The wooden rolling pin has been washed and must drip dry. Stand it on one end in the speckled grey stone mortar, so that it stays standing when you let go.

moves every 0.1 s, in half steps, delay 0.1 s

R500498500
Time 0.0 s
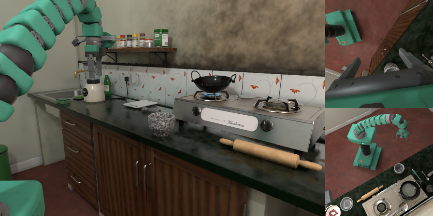C513 R429523500500600501498499600110e421462440

R514502496501502498500
R537506486500504496500e504488489
R560510478500506496500e513484484
R575512475501506494497
R590512470500508491500
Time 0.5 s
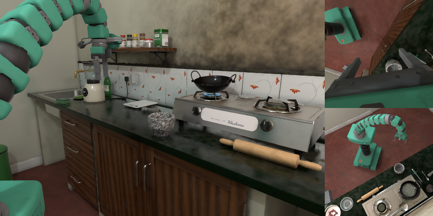C513 R439525497502600501501499600107e423460438

R596512471501510489500
R598516467501510489500
R598518467501510489500
R597518469501510489500
R600520468500512488497
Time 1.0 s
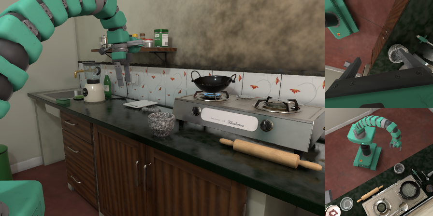C513 R465530489511599501510498599107e433460433

R600520468500512488500
R597522469500512488496
R597522469502512488500
R599524470502512488500
R600522468501512487500
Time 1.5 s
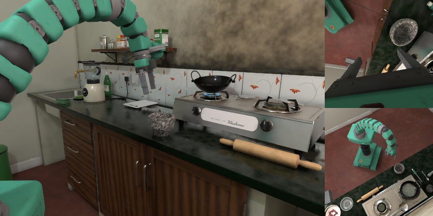C513 R492537480521598500521496598102e445463430

R597524469501512487497
R596522471503512486500
R598522472501514485500
R596524471501514485500
R596530471501514485497
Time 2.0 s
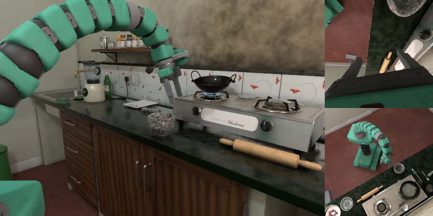C513 R519544472532595497532492594099e459470428

R599530470501516485500
R598532472502516483500
R595534472503516481500
R592538473502518480496
R594538474502518480500
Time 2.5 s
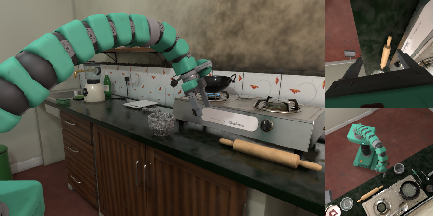C513 R546554464543590492545486588092e473481426

R593540476503518479497
R590548477502522476500
R587548479503524474497e541574513
R575550484502522476500
R560548487502522476500
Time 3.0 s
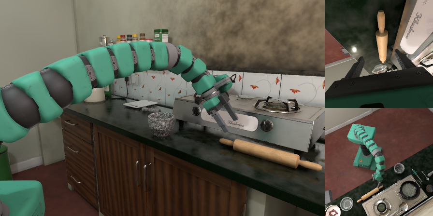C513 R570567457557580483558475578086e487500428

R546542491503518479500
R530532496502514483500
R517520498501510489500
hold
hold
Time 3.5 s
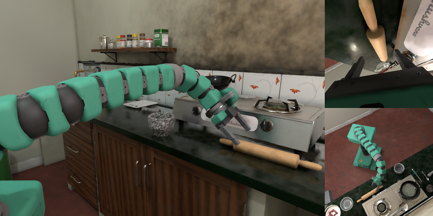C513 R580576455564572475564466569086e493517431

hold
hold
hold
hold
R498496499
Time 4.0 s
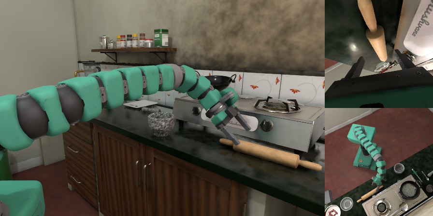C513 R580576455565572475564466569086e492517431

hold
hold
hold
R511522504500500500489
R524544506500500500478
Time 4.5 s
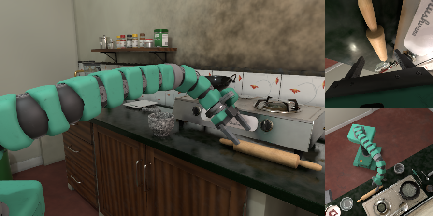C513 R580576455565572475564466569086e492517431

R529554505
R527542501501498498492
R522534501
R515522497
R508512498
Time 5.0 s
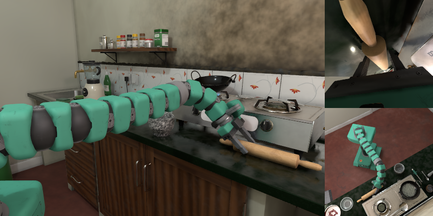C513 R586588456564573476564466569056e498535433

hold
hold
R500498500500500500460
R500498500500500500460
R498498499500500500460
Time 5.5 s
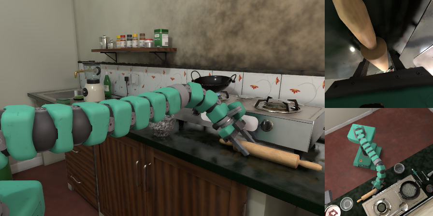C513 R588590456565572476564466569056e498538433

R498498499498500499460
R498498499500500500490
R499498502500500500490
R499498502500500500490
hold
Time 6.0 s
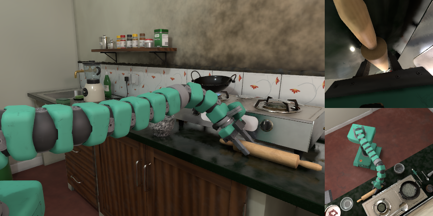C513 R587590456565572475564466569047e498539433

R498498499
hold
hold
hold
hold
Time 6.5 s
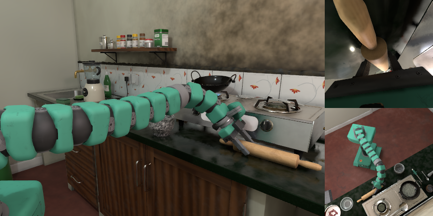C513 R587590456565572476564466569047e498538433

R490476492
R479452484
R470426479504502502500e486388476
R463422484506502506500
R456412489510502508500
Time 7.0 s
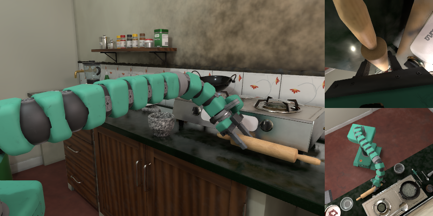C513 R583580453564573477564466569047e496524429

R447408496512504511500
R440404506515504515500
R437406515518502517500
R433414522518502517500
R432416529520504518500
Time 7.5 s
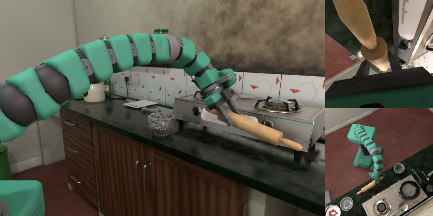C513 R568558454553584487570465562047e488495423

R429420538522502519500
R428420543523502520500
R428424547525502521500
R428430552525502521500
R427432558524502522500
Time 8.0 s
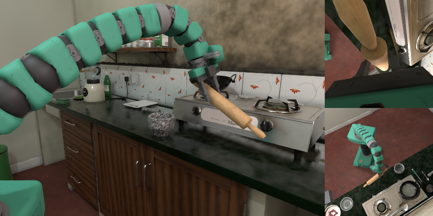C513 R548538464535593506579467551047e481478420

R428432561527502522500
R430438562529502523500
R428438561527502522500
R430446564526502523500
R432448565528504524500
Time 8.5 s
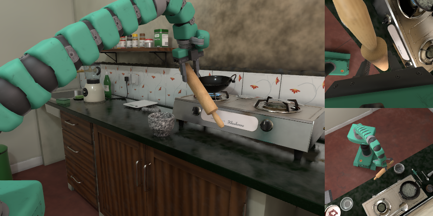C513 R529522481515595528587474541047e478471419

R435452565529504523500
R436454567527502522500
R438458566526502523500
R440464567528504524500
R443464562529504523500
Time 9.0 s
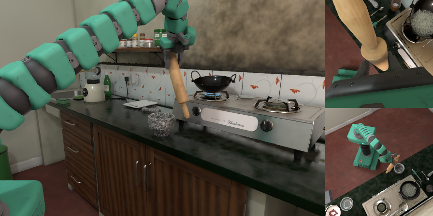C513 R513513497497587549593484534047e477472421

R446470561529504523500
R457478557525504521500
R465484547523504520500
R474496538519502515500
R488502525515502510500
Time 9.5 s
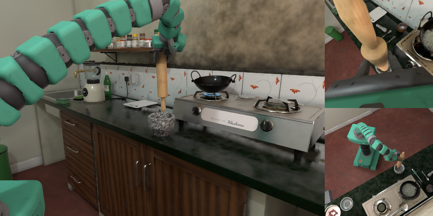C513 R500508514481568570596498527047e474471421

R492506514
R497498505504500502500
hold
hold
hold
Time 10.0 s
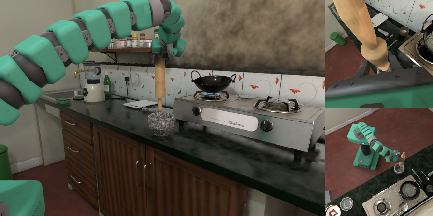C513 R499509517479564574596500527047e475473421

hold
hold
R498494499
hold
hold
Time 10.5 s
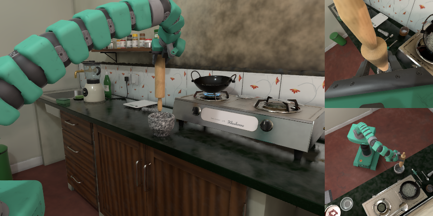C513 R499509517479564574596500527047e475473421

hold
R499518497
R500542496
R498558495
R498560495
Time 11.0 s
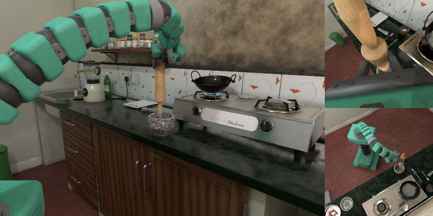C513 R499515516479564574596500527047e474473420

R498556495498500499500
R499544497
R496536498
R496528498
R498516499
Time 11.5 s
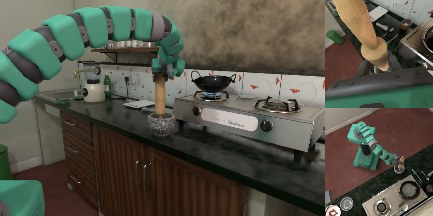C513 R499530516479564574596500527047e475477420

R500508500
R498502499
hold
hold
hold
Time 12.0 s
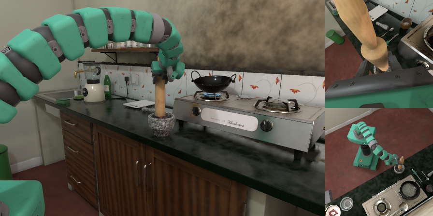C513 R499531516480564574596499527047e475477420

R500502500500500500509
R500500500
hold
hold
hold
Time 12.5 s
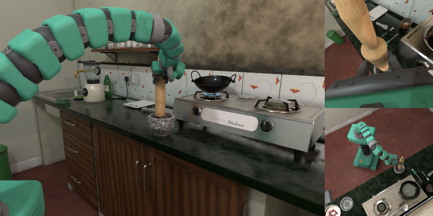C513 R499531516479564574596499527047e475478420

hold
R497500501498500499509
hold
R500498500500500500500
R500498500
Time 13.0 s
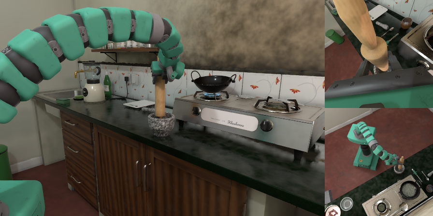C513 R499532516480564574596499527047e475477420

hold
R497496501
R500494500
hold
R498496499500500500510
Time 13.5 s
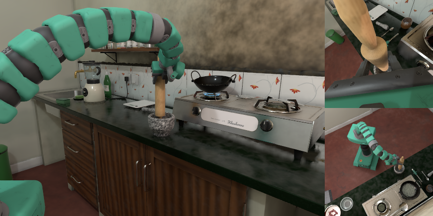C513 R499531516479564574596500527047e475478420

R498496499500500500505
hold
R500498500
hold
hold
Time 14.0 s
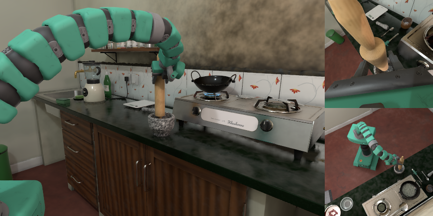C513 R499531516479564574596500527052e475477420

hold
hold
hold
hold
hold
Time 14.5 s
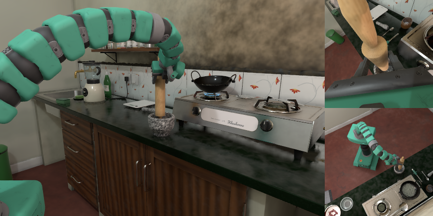C513 R499531516479564574596500527052e475477420

hold
hold
hold
hold
hold
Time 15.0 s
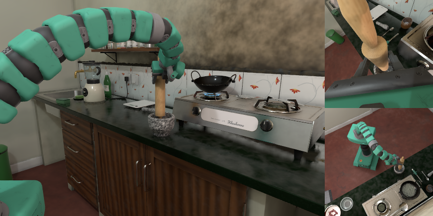C513 R499531516479564574596500527052e475477420

hold
R500498500500500500540
R500498500500500500540
R497498501500500500540
R497496501500500500535
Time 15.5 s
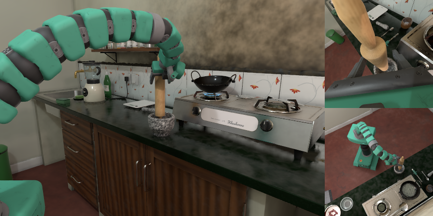C513 R499531516479564574596500527090e475478420

hold
hold
R501498494
R505498478
R509496459
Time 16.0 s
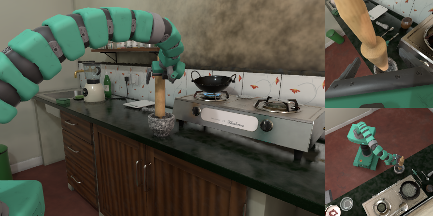C513 R499531515479564574596500527110e475477420

R512492445
R516490434500500500500
R522486423
R521482420
R520476422
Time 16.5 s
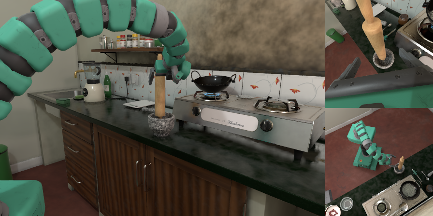C513 R504529497480564574596499526110e478472406

R517476432
R516476442
R511480458
R505488478
hold
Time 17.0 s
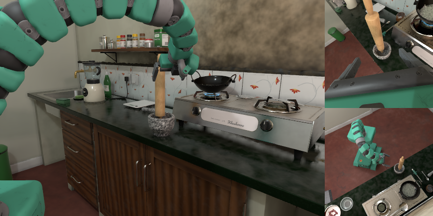C513 R509524482480564574596499526110e479466392

R497500501
hold
hold
hold
hold
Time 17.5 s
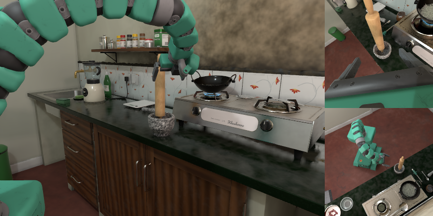C513 R509524482480564574596500527110e479466392

hold
hold
hold
hold
hold
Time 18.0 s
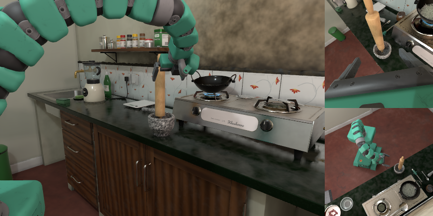C513 R509524482480564574596500527110e480466392

hold
hold
hold
hold
hold
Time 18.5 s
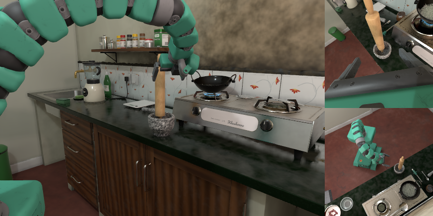C513 R509524482480564574596500527110e479466392

hold
hold
hold
hold
hold
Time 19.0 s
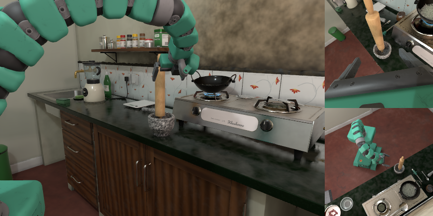C513 R509524482480564574596500527110e479466392

done
